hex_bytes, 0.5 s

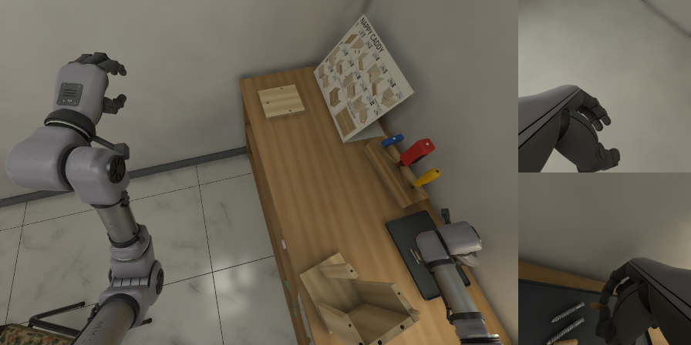R 615 789 77, 0 100 0, 98 0 -20, 0, tips 15 37 108, 21 54 110, 5 45 65, -12 42 57, -28 39 52. L -294 358 362, -4 67 74, -9 73 -67, 36, tips 15 -21 124, 23 -73 125, 5 -72 125, -13 -73 122, -33 -73 109. Base. Head 0 66. Camera 1609, 0 91 41, 100 0 0

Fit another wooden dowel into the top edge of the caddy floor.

7F4813801800800800FFD8008008008008008008008008008008008008008008008008008008008008009EE800800800800800800800800800800800800800800800800800800800800
